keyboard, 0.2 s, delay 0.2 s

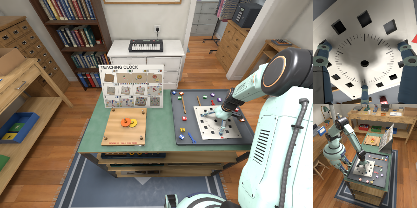R 389 682 428, 0 100 7, -84 4 -54, 142, tips 0 -87 144, 75 44 143, -75 43 144. Base. Head 0 50. Camera 702, 0 77 64, 100 0 0

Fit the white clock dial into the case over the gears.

> a5 r35 e2 middle 1 -1 0
